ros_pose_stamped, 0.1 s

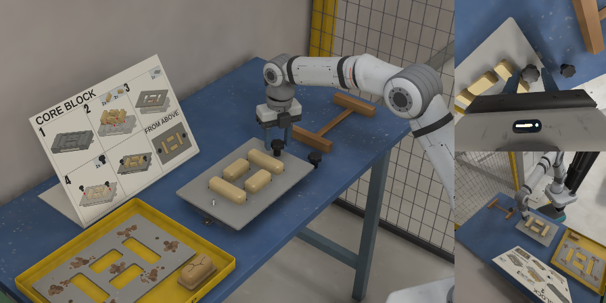R 618 295 88, 0 0 -100, 4 -100 0, 46. Base. Camera -713 848 1124, 77 -24 -59, -30 -95 -1
pose: {position: {x: 0.6182, y: 0.2946, z: 0.0880}, orientation: {x: 1.000, y: 0.022, z: -0.001, w: 0.001}}
gripper: {position: 0.0457}
base: {forward: 0.0000, left: 0.0000, turn_left: 0.000}

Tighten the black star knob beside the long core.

pose: {position: {x: 0.6182, y: 0.2945, z: 0.0880}, orientation: {x: 1.000, y: 0.023, z: -0.001, w: 0.001}}
gripper: {position: 0.0057}
base: {forward: -0.0002, left: 0.0000, turn_left: 0.000}
